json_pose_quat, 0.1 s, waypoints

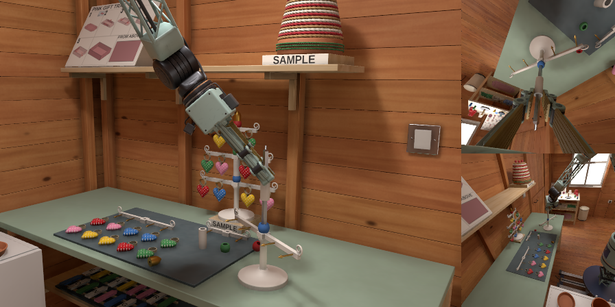R 800 -213 282, 31 -57 -76, 88 47 1, 22. Base. Camera -80 -737 510, 80 57 -17, 58 -81 1
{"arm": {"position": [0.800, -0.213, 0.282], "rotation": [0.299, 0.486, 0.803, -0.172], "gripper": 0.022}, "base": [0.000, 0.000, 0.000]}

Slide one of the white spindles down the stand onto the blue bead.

{"arm": {"position": [0.800, -0.212, 0.234], "rotation": [0.292, 0.483, 0.807, -0.175], "gripper": 0.010}}
